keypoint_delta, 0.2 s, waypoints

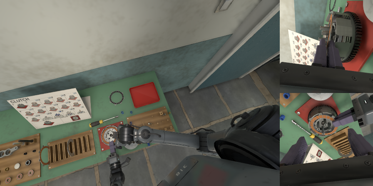R -128 793 29, -33 94 -1, -10 -5 -99, 94. L -191 925 -9, -29 19 94, 6 98 -19, 8. Base. Head -39 69. Camera 1774, 0 93 36, 100 0 0

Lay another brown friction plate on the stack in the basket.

R500500500 L500500496501503500501495502 B500500500
